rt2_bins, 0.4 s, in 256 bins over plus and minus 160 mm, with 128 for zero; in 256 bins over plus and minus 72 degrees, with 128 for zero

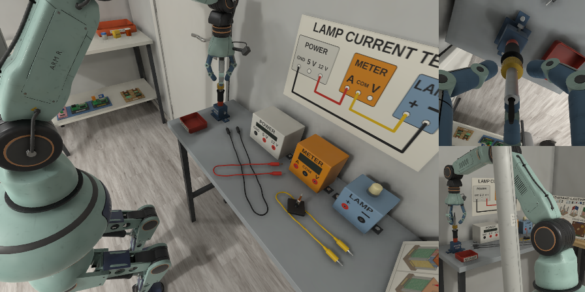R 524 157 966, 0 1 -100, -99 -10 0, 36, tips 0 -26 147, 23 13 147, -22 13 146. Base. Camera 189 -511 1317, 33 66 -68, 90 -44 1

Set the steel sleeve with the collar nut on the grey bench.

0 128 128 128 128 128 128 213 128 135 128 122 125 128 133 125 128 128 128 128
